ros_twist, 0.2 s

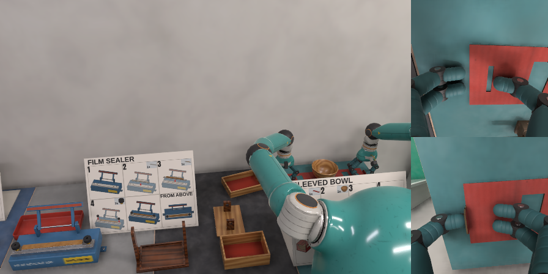R 624 -246 0, -2 5 -100, -2 100 5, 33, tips 0 -26 129, 12 25 131, -12 24 130. L 616 118 0, 0 -5 -100, 2 -100 5, 34, tips 0 26 129, 12 -25 130, -12 -25 130. Base. Camera -650 520 1094, 84 -4 -55, -6 -100 -3

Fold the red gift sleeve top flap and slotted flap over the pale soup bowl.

right_twist: {linear: {x: -0.002, y: 0.036, z: -0.002}, angular: {x: 0.00, y: 0.00, z: 0.00}}
right_gripper: {position: 0.034}
right_thumb: {thumb_x: 0.000, thumb_y: 0.000, thumb_z: 0.000}
right_index: {index_x: 0.000, index_y: 0.000, index_z: 0.000}
right_middle: {middle_x: 0.000, middle_y: 0.000, middle_z: 0.000}
left_twist: {linear: {x: -0.001, y: -0.007, z: 0.003}, angular: {x: 0.00, y: 0.00, z: 0.00}}
left_gripper: {position: 0.035}
left_thumb: {thumb_x: 0.000, thumb_y: 0.000, thumb_z: 0.000}
left_index: {index_x: 0.000, index_y: 0.000, index_z: 0.000}
left_middle: {middle_x: 0.000, middle_y: 0.000, middle_z: 0.000}
cmd_vel: {linear: {x: 0.000, y: 0.000}, angular: {z: 0.00}}
